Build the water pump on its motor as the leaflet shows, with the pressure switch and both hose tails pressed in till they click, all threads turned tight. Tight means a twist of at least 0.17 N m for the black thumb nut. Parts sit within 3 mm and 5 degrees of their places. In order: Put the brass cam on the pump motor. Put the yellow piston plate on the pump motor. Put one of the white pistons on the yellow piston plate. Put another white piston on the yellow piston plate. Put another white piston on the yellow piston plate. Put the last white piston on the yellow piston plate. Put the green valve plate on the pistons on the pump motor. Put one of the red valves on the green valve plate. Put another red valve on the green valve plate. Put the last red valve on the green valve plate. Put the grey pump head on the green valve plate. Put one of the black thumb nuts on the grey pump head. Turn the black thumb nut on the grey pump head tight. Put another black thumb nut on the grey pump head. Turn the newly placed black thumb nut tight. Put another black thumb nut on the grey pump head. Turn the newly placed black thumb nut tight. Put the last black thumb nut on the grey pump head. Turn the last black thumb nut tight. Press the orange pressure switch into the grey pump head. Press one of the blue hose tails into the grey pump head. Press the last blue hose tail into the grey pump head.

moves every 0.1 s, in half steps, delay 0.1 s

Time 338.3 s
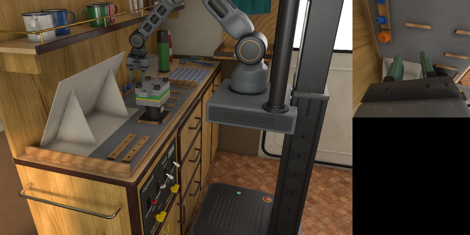C526 R450603572485597519599515504041e520502540

R418536536520432495500
R427528527518442495500
R437522521516454495500
R453514514512466497500
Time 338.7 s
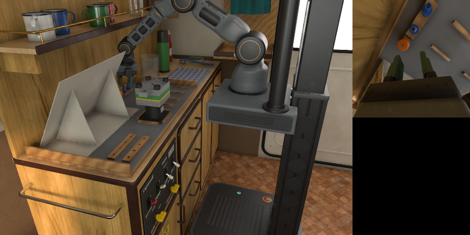C526 R433611580480595523585506552041e509516545

R468510507508476500500
R484504503504488500500
hold
hold
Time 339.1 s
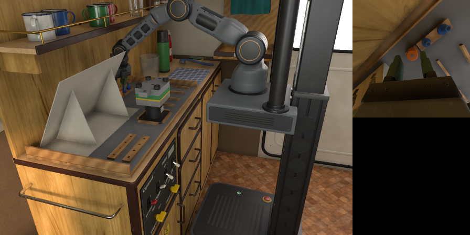C526 R425613582477594525574500567041e506523545

hold
hold
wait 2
R500516500
R500534502
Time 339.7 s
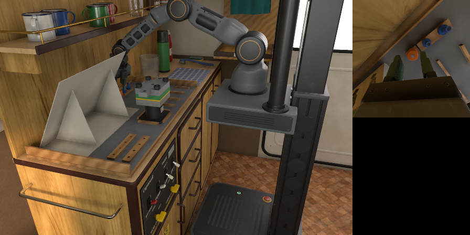C526 R425613582477594525574500567041e506523545

R500542502
R500536500
R500528500
R500520500
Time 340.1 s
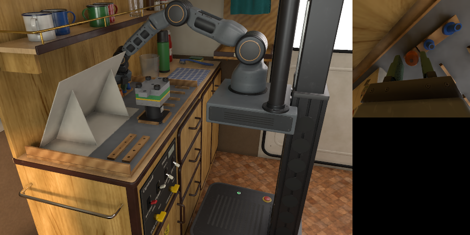C526 R425621582477594525574500567041e504527546

R500510500
hold
hold
R500500500500500500483
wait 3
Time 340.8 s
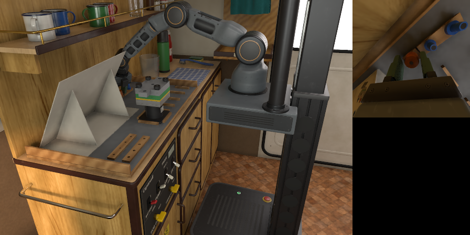C526 R425623582477594525574500567041e503529546

hold
hold
hold
hold
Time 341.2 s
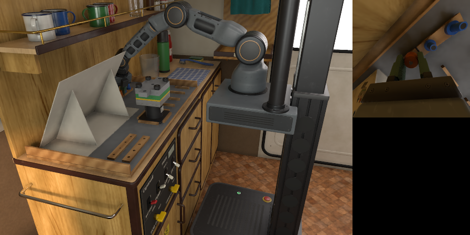C526 R425623582477594525574500567030e503529546

hold
R500500500500500502490
R500492500
R500476500500500500500
R510458496500496498500
R527446485500486498500
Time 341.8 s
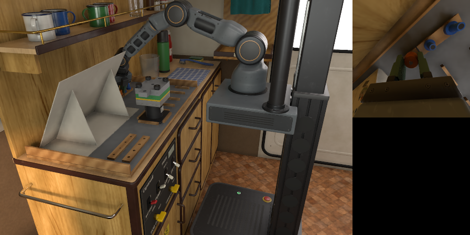C526 R425621582476594525574501567030e504527546

R549440474500478498500
R562440465498472498500
R568442461498468498500
R570442459498466498500
